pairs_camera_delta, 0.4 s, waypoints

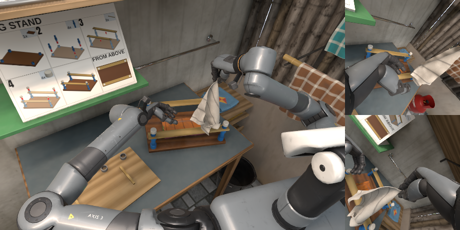R 166 -129 829, 1 43 90, -61 -71 34, 0, tips 15 42 124, 24 52 125, 6 52 125, -13 48 120. L 3 10 895, 86 39 33, 8 53 -84, 41, tips 17 -18 124, 26 -75 125, 6 -75 125, -15 -75 121. Base. Camera 1730, 7 -70 -71

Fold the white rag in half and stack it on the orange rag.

R: position x=+1 y=-3 z=+4 rotation rx=-1.1 ry=+8.0 rz=+11.1 thumb thumb_x=+7 thumb_y=+32 thumb_z=-16 index index_x=-2 index_y=-21 index_z=-10 middle middle_x=+0 middle_y=-10 middle_z=-6 ring ring_x=+0 ring_y=+0 ring_z=+0 | L: position x=+3 y=-1 z=+5 rotation rx=+0.4 ry=-1.1 rz=+0.3 grip=+1 thumb thumb_x=+0 thumb_y=+0 thumb_z=-1 index index_x=+0 index_y=+0 index_z=+0 middle middle_x=+0 middle_y=-1 middle_z=+0 ring ring_x=+0 ring_y=+1 ring_z=+1 | base forward=+0 left=+0 turn_left=+0.0
